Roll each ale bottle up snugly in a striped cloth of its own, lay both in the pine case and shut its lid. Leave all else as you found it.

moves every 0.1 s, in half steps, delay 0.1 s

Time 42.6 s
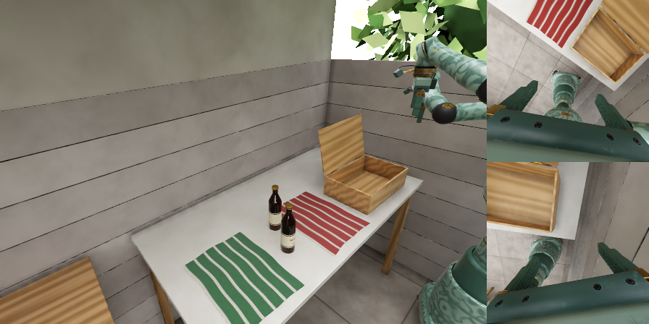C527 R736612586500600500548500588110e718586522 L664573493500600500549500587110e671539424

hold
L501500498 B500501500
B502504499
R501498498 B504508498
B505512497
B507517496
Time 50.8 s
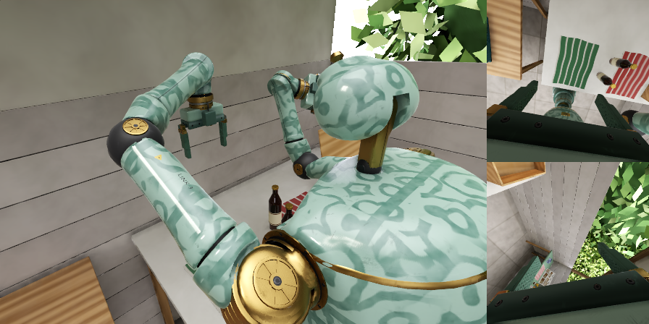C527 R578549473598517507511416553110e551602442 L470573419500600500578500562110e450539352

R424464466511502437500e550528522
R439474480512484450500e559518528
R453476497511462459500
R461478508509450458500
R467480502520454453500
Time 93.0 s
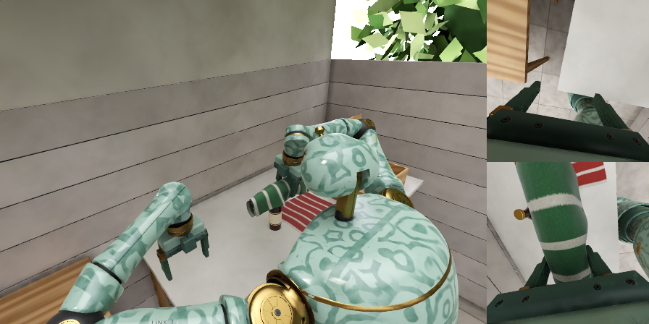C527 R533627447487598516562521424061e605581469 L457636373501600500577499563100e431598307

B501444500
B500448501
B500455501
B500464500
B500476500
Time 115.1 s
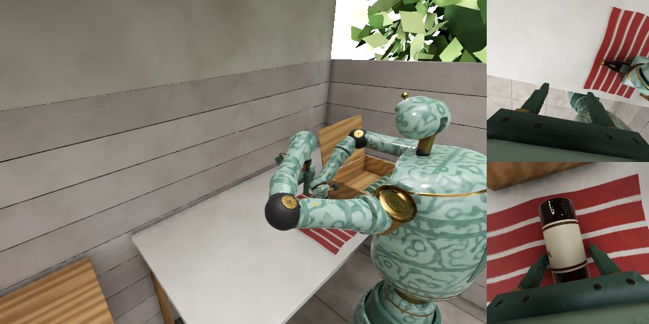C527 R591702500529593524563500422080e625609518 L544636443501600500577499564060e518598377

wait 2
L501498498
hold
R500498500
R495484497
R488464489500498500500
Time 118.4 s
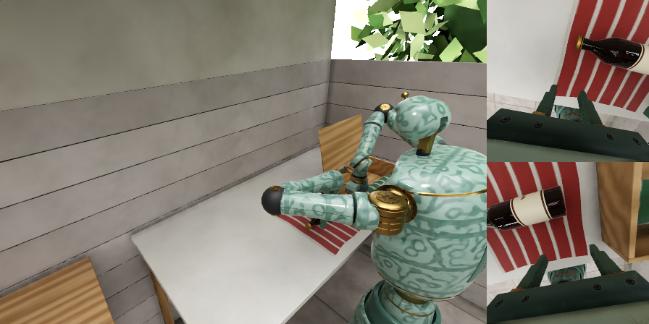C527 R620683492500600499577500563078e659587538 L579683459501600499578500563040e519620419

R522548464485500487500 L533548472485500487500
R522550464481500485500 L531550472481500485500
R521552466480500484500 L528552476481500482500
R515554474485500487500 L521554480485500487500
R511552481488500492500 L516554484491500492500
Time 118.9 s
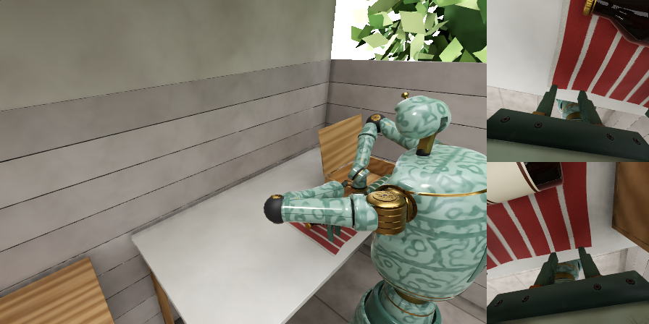C527 R625696483513598485577500563040e653601539 L587696453513598484578500563040e521631421

R507540490 L508540491496500495500e507538493
R503524495498500499500 L504524498e504526493
R500510500 L500510500500500500500e502512497
hold
hold
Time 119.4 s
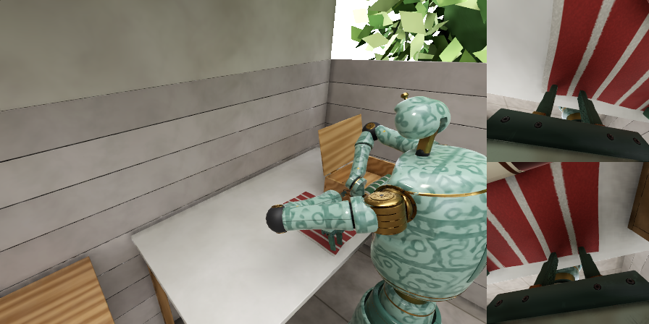C527 R627705480516597480577500563040e651609539 L589705451517596480578500563040e522639419

hold
R501500498 L501500498
R501502498 L501502498
R501504498 L501504498
R501504498 L501504498
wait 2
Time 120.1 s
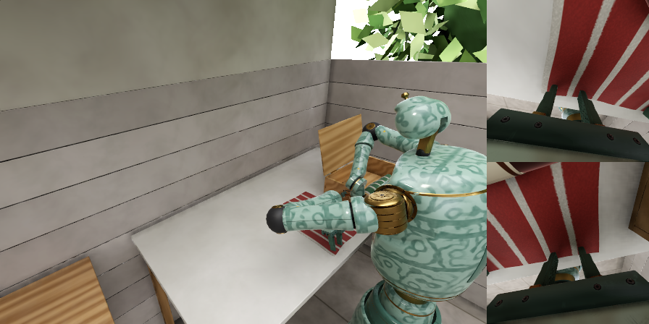C527 R627705480516597480577500563040e651610539 L589705451516597480578500563040e522639419

R501504498500500500490 L503504499500500500490
R499504497500500500490 L504504501500500500490
R498502496501500498490 L506504502500500500490
R494502494501500498490 L507504504498500499490
R493502493499500497490 L508502506498500499490
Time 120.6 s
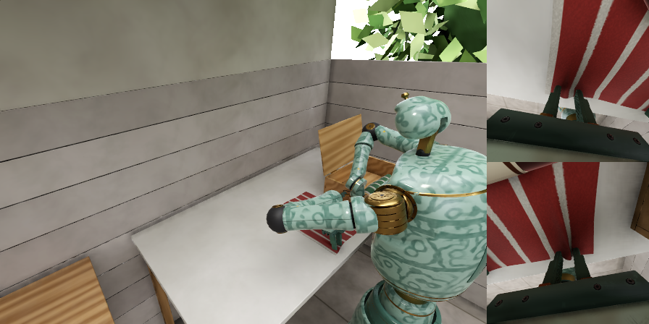C527 R626705480516597480577500563020e650610539 L590705451517597480578500563021e523639420

R493504493498500499490 L510504507500500500490
R493504493500500500495 L508504506499500502492
R493502493500500500495 L507502504499500502495
R494502494 L505504503
L505504503
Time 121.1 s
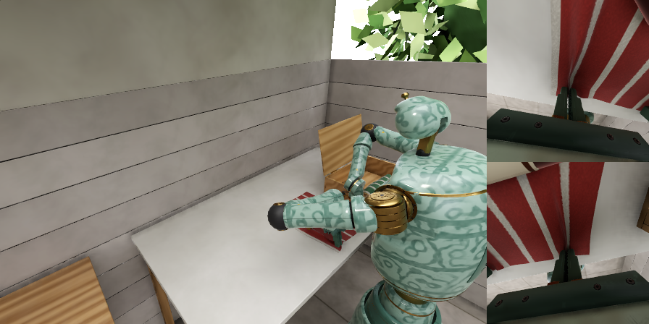C527 R624705478517597480577500563003e648610538 L592705453516597480578500563003e524639424

R499502497
R499502497
hold
hold
hold
R493484507 L494484508
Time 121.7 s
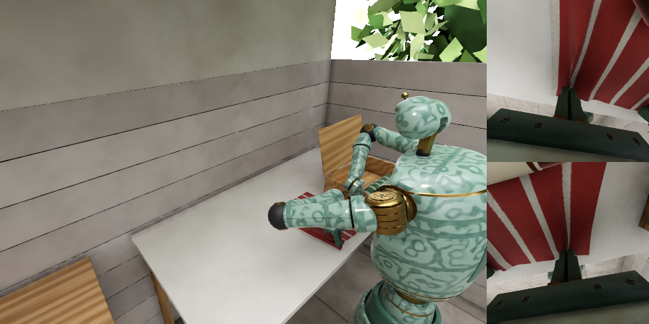C527 R624705478516597480577500563002e648610538 L592705453516597479578500563003e524639424

R486466517 L486466517
R479454527502500501500 L480452525503500499500
R474452531505500503500 L475450529505500503500
R468450536507500507500 L471450536507500507500
R465452541510500509500 L466452542510500509500
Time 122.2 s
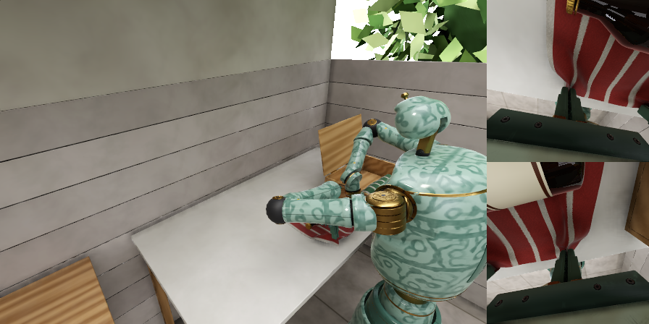C527 R619696484515597482577500563002e652601539 L588695459515597482578500563003e522629425

R464456546514500512500 L464454546514500512500
R461460546515500513500 L460458548515500513500
R458466551517502514500 L458468549517500514500
R457476553520502513500 L456476550519500515500e500486500
R457484553520500516500 L455484552520500516500e502494501
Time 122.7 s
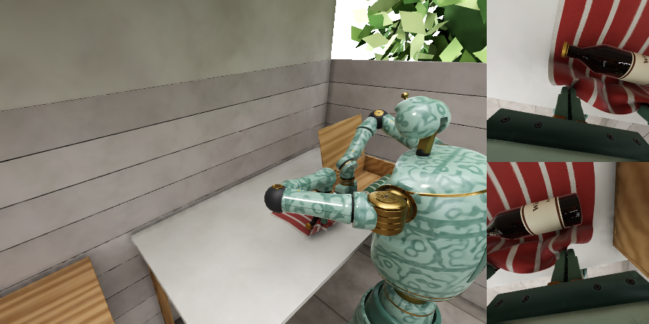C527 R609685496504600495578500563002e654592537 L578685471504600495578500563003e521621426

R459490550519498515500 L458490551520500516500
R460494548519500515500 L460496548519500515500
R464500546517500514500 L464500543515500513500
R469504539514500512500 L468504536514500512500
R471508536512500511500 L472506534514500512500
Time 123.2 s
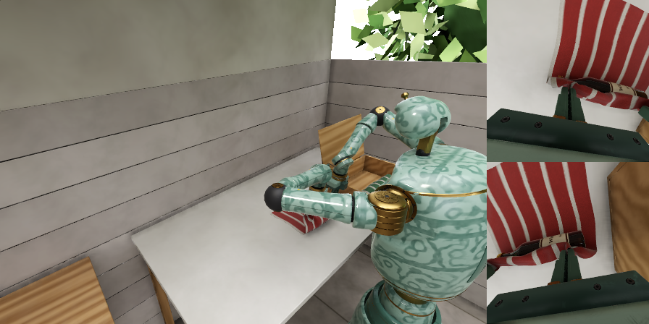C527 R598684509491599511577500563002e654589536 L567684484492599511578500563003e522621426

R475510529512500508500 L475508529510500509500
R478510526510500507500 L478510526509500508500
R483508522507500507500 L481510521508500506500
R486508517506500506500 L486508517507500504500e503518499
R493506510 L493504510
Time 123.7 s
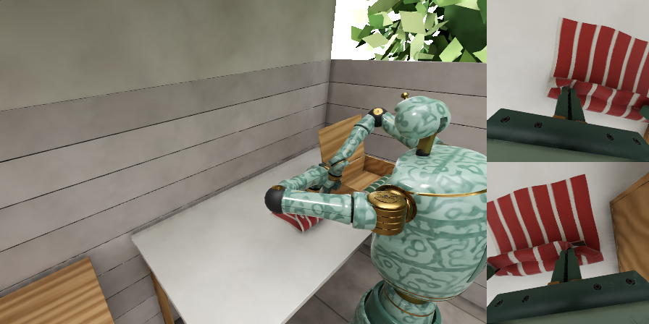C527 R592686516484597519577500563002e652591535 L561686491485597519578500563003e522625426

L498502503
hold
hold
hold
hold
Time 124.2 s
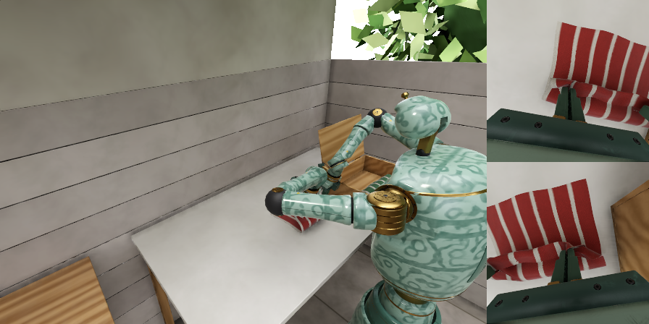C527 R592687517484597520577500563002e651591535 L561687492484597520578500563003e522626426

L501498498
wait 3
R501498498502500501540 L501498498500500500540
R501498498502500501540 L503498499500500500540
R500498500500500500540 L501498498500500500540
R500500500500500500519 L500500500500500500540
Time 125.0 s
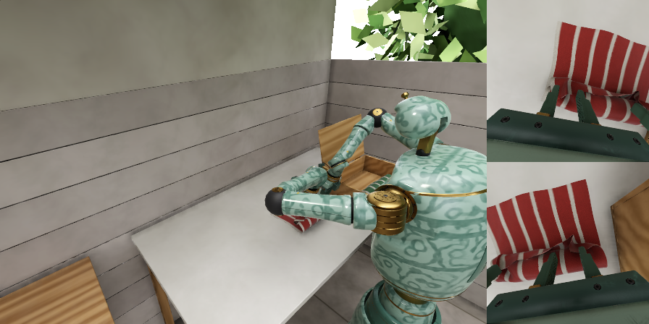C527 R592687517483596520577500563051e651591535 L561687492484597520578500563043e522625426

L500500500500500500540
L500500500500500500528
hold
hold
R500496500 L501496498
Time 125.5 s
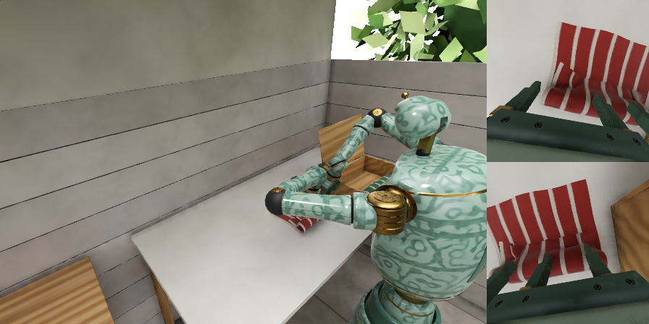C527 R592687517483596520577500563060e651591535 L561687492484597520578500563100e522625426

R500492500 L501492498
R504486498 L503484499
R511478498 L504476501
R522484496 L514478493
R533500491 L531494480
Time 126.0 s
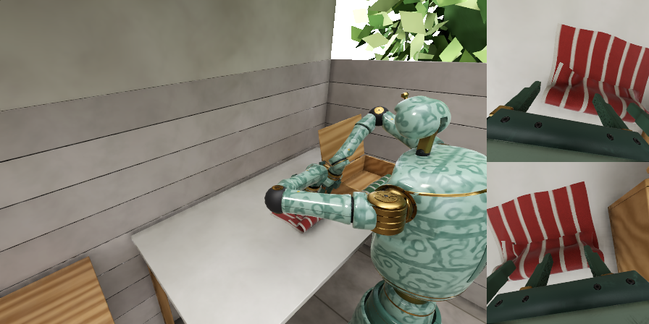C527 R593684517483596520577500563060e653589535 L561683492484597520578500563100e522623426

R529510489 L538508473
R516508494 L536512476
R504502498 L526508484
hold
L502500497
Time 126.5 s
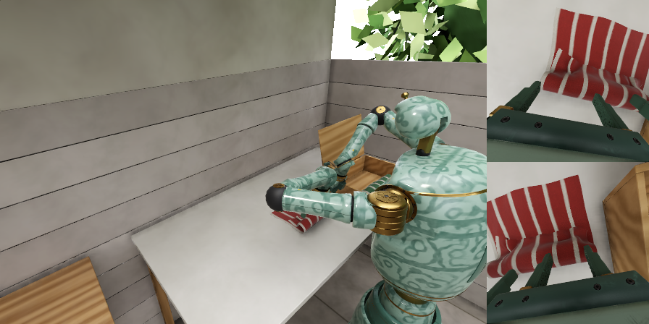C527 R598685516483596520577500563060e655589536 L569685487484597520578500563100e523623428

hold
hold
R500510500 L506502494
R501522498 L509506490
R503524499 L512508486
R503520499 L512508486
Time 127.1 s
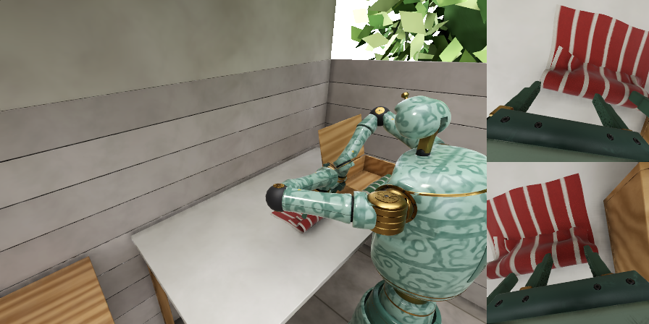C527 R598688515483597520577500563060e654591537 L570686485484597520578500563100e523623428

R500514500 L511506488
R501510498 L507504490
R508506488 L503502495
R517506478
R526508469
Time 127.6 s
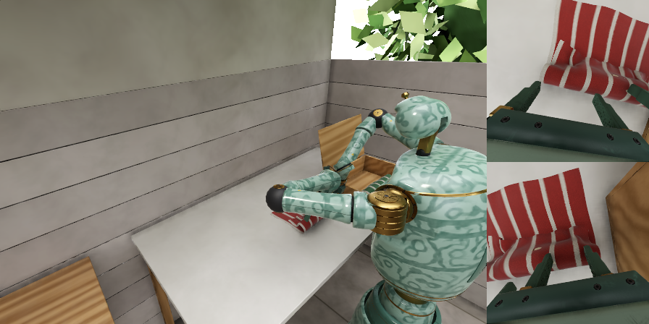C527 R598690515483596520577501563060e653592537 L572687483484597520578500563100e523624428

R530510467 L500500500
R525508474
R516506484
R503504499 L500504500
R493502510 L500506500
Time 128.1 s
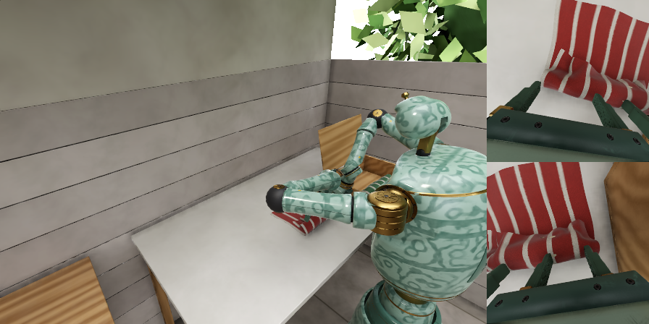C527 R604692508482596520577501563060e653593537 L572687483484597520578500563100e523624428

R484500520 L500508500
R478498529 L500510500
R476498532 L501520498
R476500532 L500528500
R476504532 L491520510
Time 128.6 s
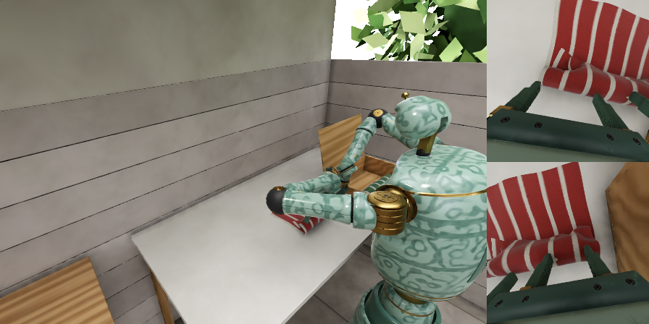C527 R599691513483596520577501563060e653592537 L572690483484597520578500563100e523626428

R477504530 L480506523
R482496524 L473496533
R489488512 L471494536
R504488493501500498500 L468494536
R517500478 L468494536
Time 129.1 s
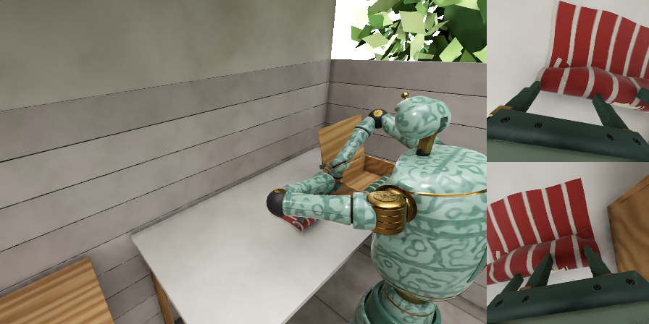C527 R594689520483597520578501563060e653593537 L567692489484597520578499563100e524628428

R515518481 L468494536
R507528493 L468496536
R492520512 L467500538
R480506525 L469502535
R475500534 L476496525
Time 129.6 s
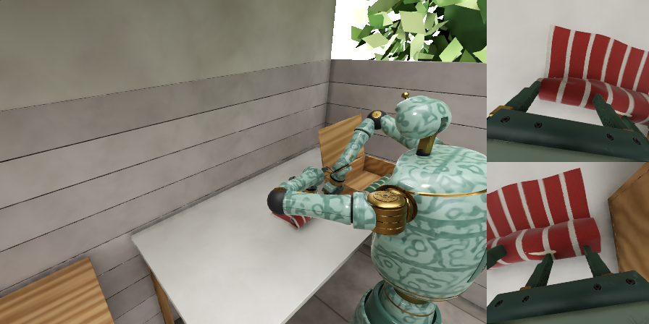C527 R595693518483597520577500563060e652595537 L558690500485597520578499563100e525628430

R471498539 L487488513
R470498540 L503488495
R469498539 L518500481
R470500538 L516516480
R470500538 L506528492
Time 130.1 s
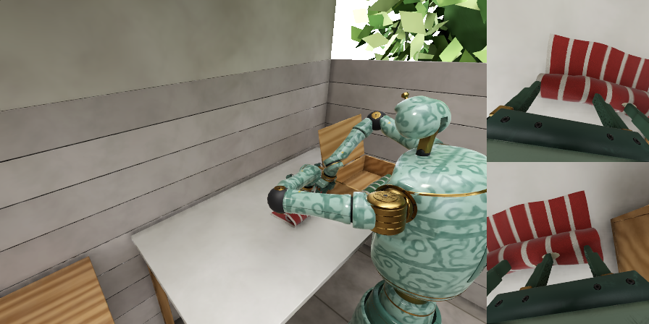C527 R588691527483597520577501563060e652595537 L558689500484597520578500563100e524627430

R470504540 L491522510
R471504539 L479508524
R479498527 L473496533
R488490514 L469494535
R503490495 L468494536
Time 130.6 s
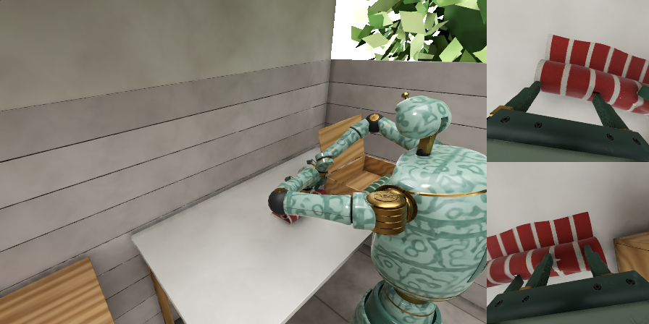C527 R581690536483597520578500563060e650598537 L554692504485597520578499563100e526629432

R516498480e502484497 L468496536
R518516481e497498498 L468496536
R507528493e501520506 L467496538
R491522510e499536509 L465500537
R480508525 L469502535
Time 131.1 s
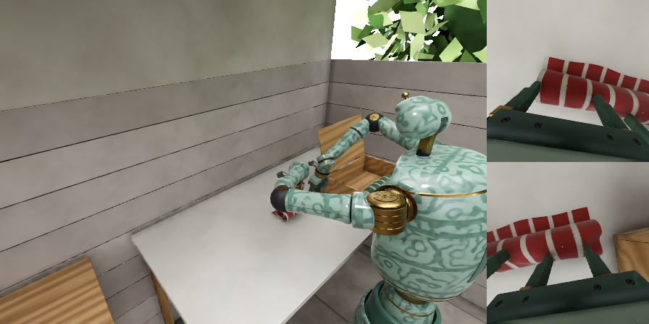C527 R583693533483597520577500563060e650600537 L546691515485597520578499563100e529629436

R475498534 L477494523
R469498539 L484482513
R468498541 L484468492499500502500
R468500541 L482460466497500501500
R468502541 L483446433495498497500
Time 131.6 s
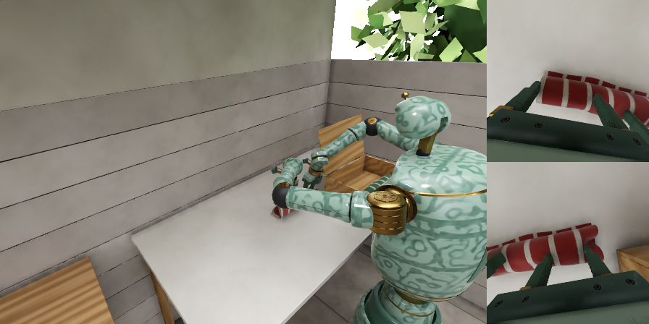C527 R576691542483596520577501563060e648602537 L542687518484597520578500563100e529627437

R470504538 L486434406493498493500
R476506532 L491428388491500492500
R480508525 L500430379490500493500
R486510517 L505430375488500492500
R493508510 L510432374490500491500
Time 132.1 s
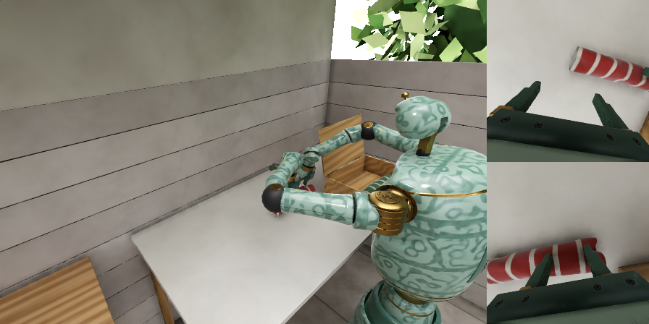C527 R568690551483596520578501563060e643607535 L539669491489598514577500563100e517614413

R497498505 L512432375490500491500
R500486500501502498500 L515430375488500492500
R503470499501514498500 L518428377488500492500
R504458498498530499500 L519424380488500492500
R500464493497548501500 L517426393490500491500
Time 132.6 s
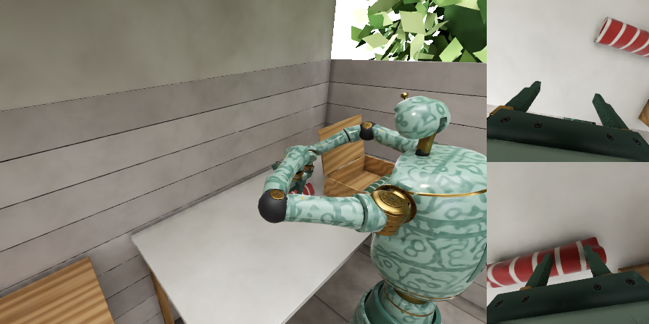C527 R568687552484597521580500560060e643606534 L541653462494600508578500563100e515605391

R495474489496562502500 L516428412490500491500
R493486486495570504500 L513442441490500493500
R491492482493572507500 L507458468
R489498481492572509500 L502478489
R487500479492570512500 L502492497497500498500
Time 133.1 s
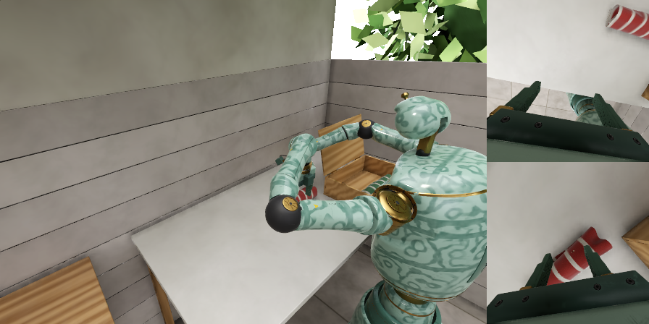C527 R567681549493597522599505509060e638603530 L544637442499600501578500563100e519598375

R482504476492570516500
R480508477490568518500
R475514473489568519500
R471518471491566520500 L500500500
R472520474492554519500
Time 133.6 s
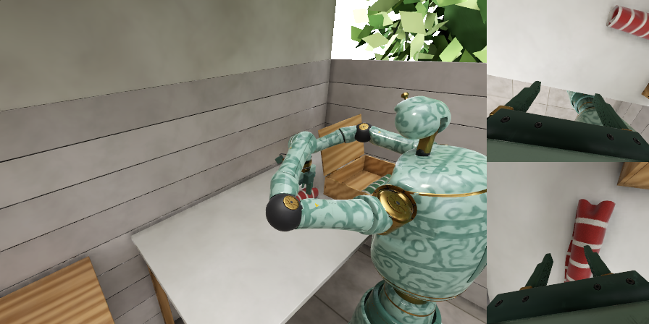C527 R562683543492598517584516448060e634606527 L544636442500600500578500563100e519598376

R474518478494540515500
R486512485497522508500
hold
hold
hold
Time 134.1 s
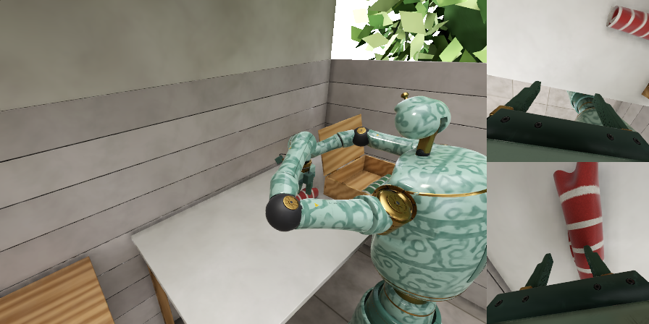C527 R556687539487598516562520424060e632610526 L544636442500600500578500563100e519598376

hold
R500500500
R502500501
hold
hold
hold
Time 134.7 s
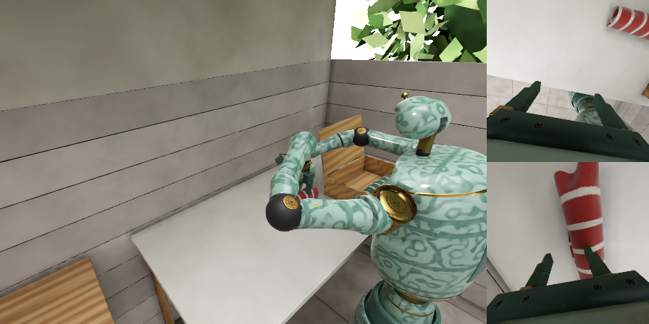C527 R557687539487598516562521424060e632610526 L544636442500600500578500563100e519598376

R515500481502500501500
R531502461502500504500
R546504446504500505500
R552506441505500503500
R549514442503500502500
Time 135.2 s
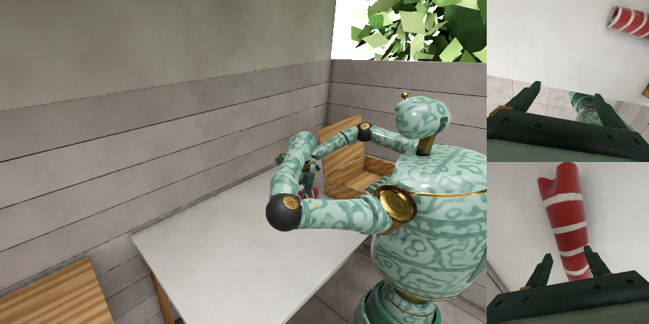C527 R565688529484597519562525425060e638604530 L544636442500600500578500563100e519598376

R540522448503502502500
R529528464
R518528481
R505524496
R494516506
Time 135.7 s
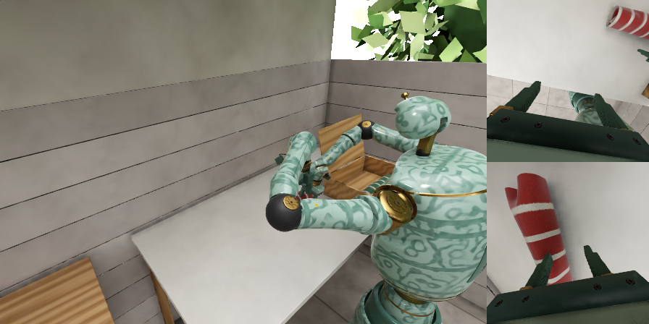C527 R571695521484597520561526425060e639605531 L544636442500600500578500563100e519598376

R482502519
R475496529
R473494537
R471496539
R470500538
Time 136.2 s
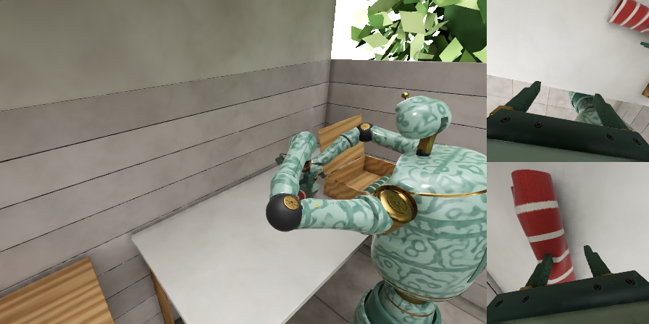C527 R566693528483596521561527425060e637606530 L544636442500600500578500563100e519598376

R471504536
R473508533
R477512530
R483514522
R489514512497498498500
